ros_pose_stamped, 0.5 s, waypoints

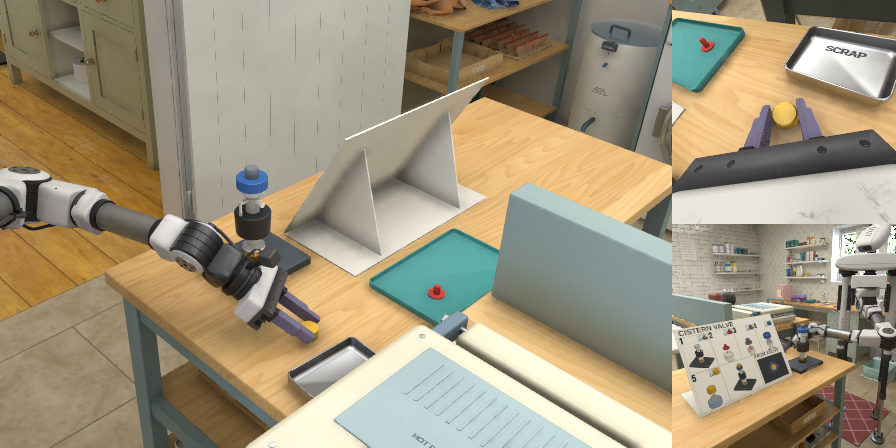R 571 -418 20, 17 -79 -58, -98 -21 0, 34. Base. Camera -331 -782 845, 79 29 -54, 36 -93 4
pose: {position: {x: 0.5714, y: -0.4184, z: 0.0197}, orientation: {x: 0.692, y: -0.560, z: 0.353, w: 0.288}}
gripper: {position: 0.0338}
base: {forward: 0.0000, left: 0.0000, turn_left: 0.000}

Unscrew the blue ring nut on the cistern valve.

pose: {position: {x: 0.5715, y: -0.4185, z: 0.0197}, orientation: {x: 0.692, y: -0.560, z: 0.353, w: 0.288}}
gripper: {position: 0.0718}
